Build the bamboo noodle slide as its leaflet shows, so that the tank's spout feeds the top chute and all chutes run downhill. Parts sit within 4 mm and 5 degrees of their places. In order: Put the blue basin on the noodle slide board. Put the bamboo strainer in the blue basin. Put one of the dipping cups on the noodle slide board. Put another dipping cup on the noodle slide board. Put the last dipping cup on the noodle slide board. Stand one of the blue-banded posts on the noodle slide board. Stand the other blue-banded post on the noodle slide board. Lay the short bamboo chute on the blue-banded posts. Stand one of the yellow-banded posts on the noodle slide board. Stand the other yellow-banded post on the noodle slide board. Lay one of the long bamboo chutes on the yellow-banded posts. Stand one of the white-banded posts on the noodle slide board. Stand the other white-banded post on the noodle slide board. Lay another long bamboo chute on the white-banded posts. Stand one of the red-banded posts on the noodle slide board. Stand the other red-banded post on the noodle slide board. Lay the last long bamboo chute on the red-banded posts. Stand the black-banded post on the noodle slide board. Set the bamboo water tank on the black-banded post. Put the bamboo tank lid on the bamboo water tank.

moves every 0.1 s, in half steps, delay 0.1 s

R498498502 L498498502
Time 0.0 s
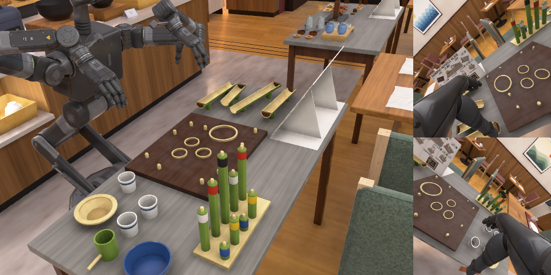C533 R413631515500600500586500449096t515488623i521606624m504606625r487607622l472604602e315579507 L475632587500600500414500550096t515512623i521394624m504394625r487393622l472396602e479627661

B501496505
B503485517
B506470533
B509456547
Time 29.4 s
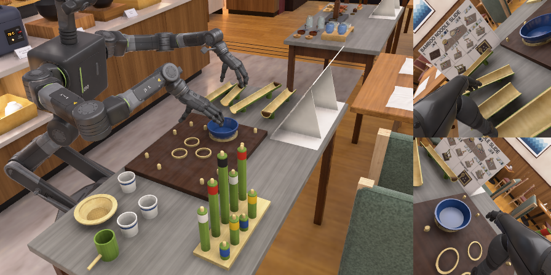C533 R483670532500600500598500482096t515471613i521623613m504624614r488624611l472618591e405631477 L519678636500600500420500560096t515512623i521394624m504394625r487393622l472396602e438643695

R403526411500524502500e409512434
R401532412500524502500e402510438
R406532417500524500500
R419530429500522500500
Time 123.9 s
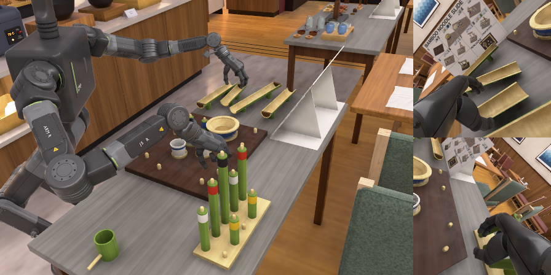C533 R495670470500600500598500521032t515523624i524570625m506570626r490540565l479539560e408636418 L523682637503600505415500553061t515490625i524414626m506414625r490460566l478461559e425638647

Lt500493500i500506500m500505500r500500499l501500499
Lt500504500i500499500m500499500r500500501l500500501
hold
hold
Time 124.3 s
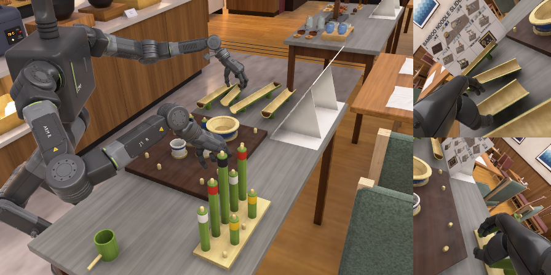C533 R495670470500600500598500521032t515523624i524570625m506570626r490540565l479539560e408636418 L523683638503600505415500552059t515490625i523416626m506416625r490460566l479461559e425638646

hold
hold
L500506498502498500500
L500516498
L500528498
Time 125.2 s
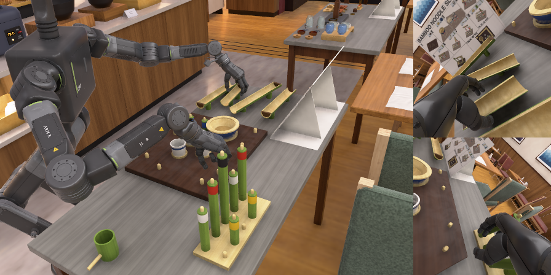C533 R495670470500600500598500521032t515523624i524570625m506570626r490540565l479539560e408636418 L523690637503600506414500552054t515488625i523418626m506419625r490460566l479461560e425641645

Lt500496500i500505500m500505500
Lt500496500i500505500m500505500
Lt500496500i500505500m500505500
Lt500496500i500505500m500505500
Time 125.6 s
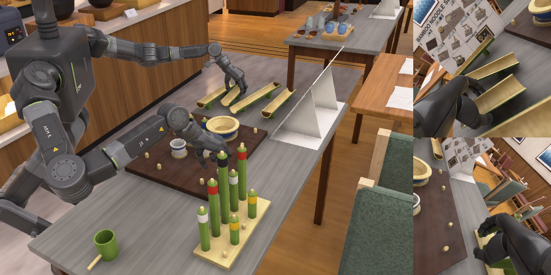C533 R495670470500600500598500521032t515523624i524570625m506570626r490540565l479539560e408636418 L523691637503600506414500552045t515484625i523424626m506425626r490460566l479461560e425641644

Lt500501500i500506500m501500500
Lt500498499i500501499m500501499
Lt500492499i500502499m500503499r500500499l500500499
Lt501486498i500503499m500505499r500500497l500500497
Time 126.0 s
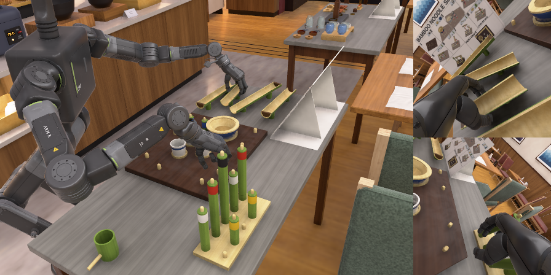C533 R495670470500600500598500521032t515523624i524570625m506570626r490540565l479539560e408636418 L523691637503600506414500552043t515485624i524426625m506426625r490460566l478461559e425641644

R498494498 L498494500i500505499m500506498l501500497
R498474498 L498478500i499506499m500507498r500500497
R498444498498498500500 L496458499500496500500r500500497l501499498
R503408491498494500500 L489438494500486498500t500488498l501499498
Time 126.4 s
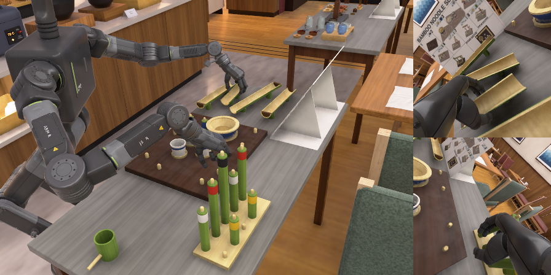C533 R495667470500600500598500521032t515523624i524570625m506570626r490540565l479539560e409636418 L523689637503600506414500552042t516483624i523426625m506426625r490460563l479460557e425641645

R505386483500490500500t500498500i500503500m500502500 L475428486500472500500r500500497l500500498
R513372467500486500500 L459422464500462500500l500500498
R518372452500486500500i500502500 L445424441500454500500r500499497l500500498
R525380431500486500500 L443438418500452500500
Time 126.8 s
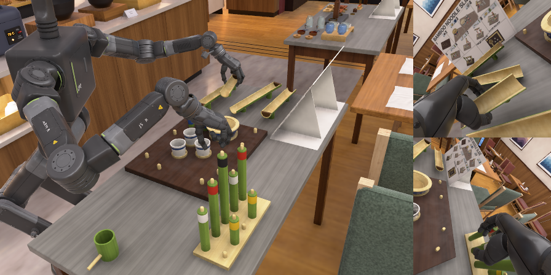C533 R497643464500600499596500529036t514522624i524573625m506572626r490540565l479539560e414626418 L516674632503600507405500531042t515483624i523426625m506426625r490460559l479460553e418639652

R529396412500488500500 L447454408498452500500r500499498l500499498
R534422393500486500500 L458470410498456500500
R536450380500486500500 L466482419498464500500
R533492375500486500500 L477490437500474500500r500499499l500499499e521510478
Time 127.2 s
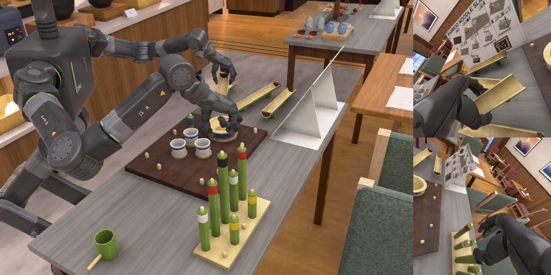C533 R503627445500600500593500537036t514521624i524573625m506572626r490540565l479539560e418618418 L508667615501600507400501502042t515483624i523426625m506426625r490459557l478459552e418642651

R527528378500488498500e497488494 L484494454500484502500
R518570393500488498500 L492496475
R509596411498488498500 Lr499498499
R502622439498488500500
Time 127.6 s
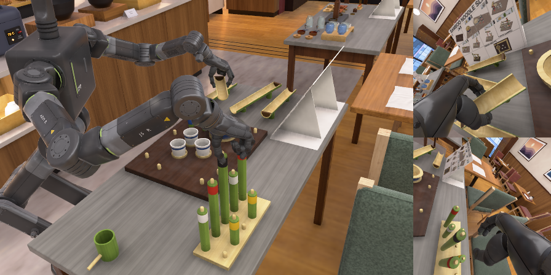C533 R508638424500600500589500545036t514521624i524573625m506572626r490540565l479539560e416618417 L506667609500600508400500495042t515483624i523426625m506426625r490458556l478458551e420642648

R497628460498490500500
R497622480
R497608492
R498584498
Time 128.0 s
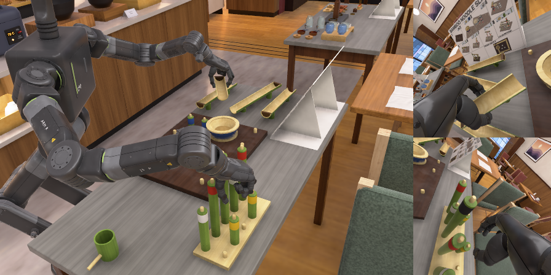C533 R508662418499600500587501549036t514521624i524573625m506572626r490540565l479539560e414627418 L506667609500600508400500495042t515483624i523426625m506426625r490457556l478458551e420642648

R498560500500500498500
R498530502
R496510503
R498498502
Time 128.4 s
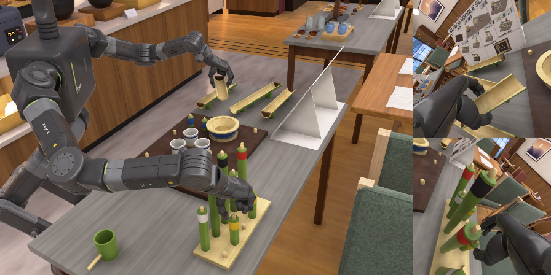C533 R508670418500600500587500549036t514521624i524573625m506572626r490540565l479539560e413630418 L506667609500600508400500495042t515483624i523426625m506426625r490457556l478458551e420642648

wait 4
R498496502
hold
hold
R496504503
R496512503500498500500
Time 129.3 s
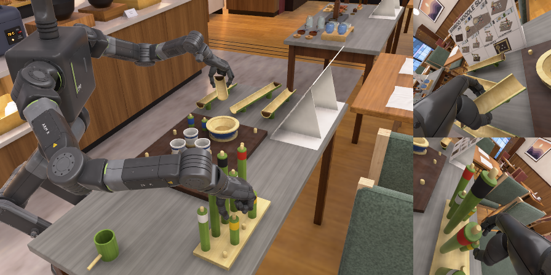C533 R508670418500600500587500549036t514521624i524573625m506572626r490540565l479539560e413631418 L506667609500600508400500495042t515483624i523426625m506426625r490457556l478458551e420642648

R496526503
R498532502t501503500i500497500m500496500
R498530502t501505500i500495500m500494500
R498518500i500495500m500494500
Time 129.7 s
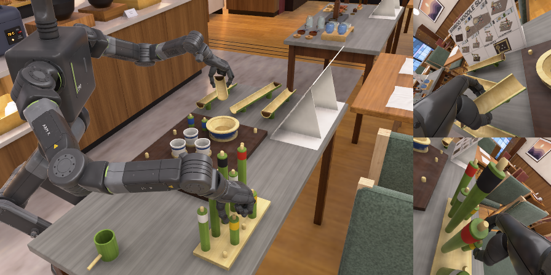C533 R507676419500600500587500550033t515523624i524571625m506570626r490540565l479539560e413633419 L506667609500600508400500495042t515483624i523426625m506426625r490457556l478458551e420642648

R498508500t500504500i500495500m500494500
Rt500503500i500495500m500494500
Rt500503500i500495500m500494500
Rt500499500i500494500m500499499
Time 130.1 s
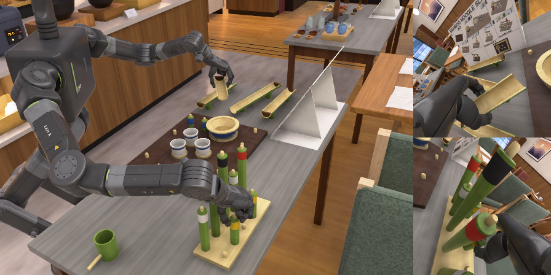C533 R507678418500600500587500550022t515527624i524565626m506563626r490540565l479539560e413633419 L506667609500600507400500495042t515483624i523426625m506426625r490457556l478458551e420642648

Ri500494500
Ri500494500
Rt500506499i499499499m500496499
Rt501512498i499498499m500494499r500500498l500500498
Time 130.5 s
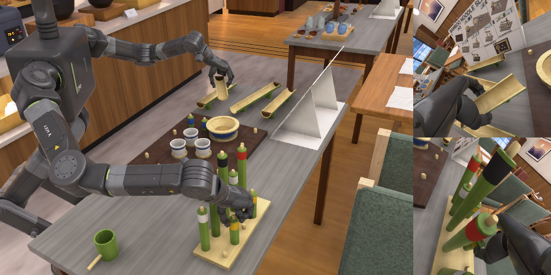C533 R507678419500600500587500550022t515525625i524560626m506563625r490540565l479539560e413633419 L506667609500600508400500495042t515483624i523426625m506426625r490457556l478458551e420642648

Rt501508499i499500499m500497500r500500497l501500497
R498492502t500508499i499498499m500496499
R498472502t500508498i499497499m499495498r500500497l501501497
R498444502t500509498r500500497
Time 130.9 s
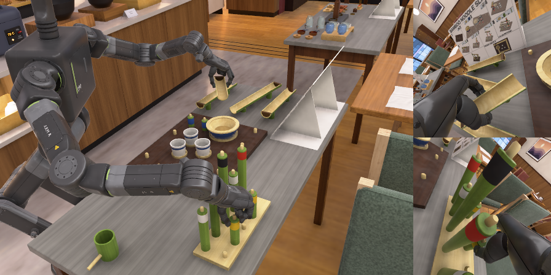C533 R507677419500600500587500550020t515527625i523561625m507562626r491540563l479539557e413633419 L506667609500600508400500495042t515483624i523426625m506426625r490457556l478458551e420642648

R498410500i500496499m500494498l500500498e504462487
R498384500r499500497l500500498 L496496503
R496368501l500500498
R496360503r500501498l500501498
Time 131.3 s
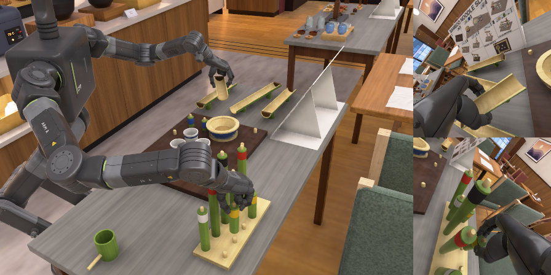C533 R507660419500600500587500550019t515527625i524561626m507562626r490540559l479540554e414625417 L506667609500600508400500495042t515483624i523426625m506426625r490457556l478458551e420642649

R492358503m499494497r500501498l500501498
R487362504t500510497
R470368515500494500500r500501499l500501499
R454382528500486500500l500501499 L498498500
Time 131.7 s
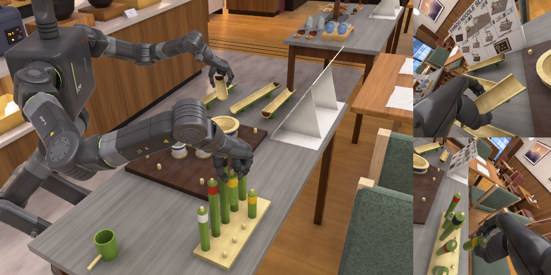C533 R506634419500600500587500550019t515527624i524561625m506562625r490541557l478541552e417615417 L506667609500600508400500495042t515483624i523426625m506426625r490457556l478458551e420642649

R432418554500476500500m500493498r500502499
R418456577500472502500t500511497i499495498m500493497e461500474
R415496594500468502500
R416524604502466502500
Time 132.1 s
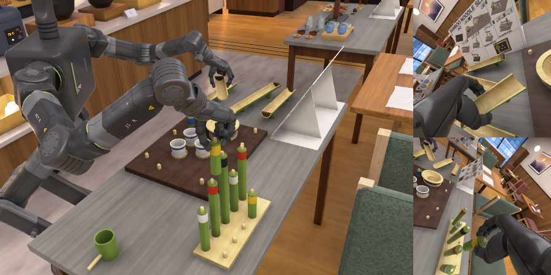C533 R493620430500600499578500562019t515527624i524560625m506562625r490543556l478542551e411614413 L506667609500600507400500495042t515483624i523426625m506426625r490457556l478458551e420642648

R423546609502466502500i499496499
R430558610502466502500
R436564609502466502500
R439570606502466502500
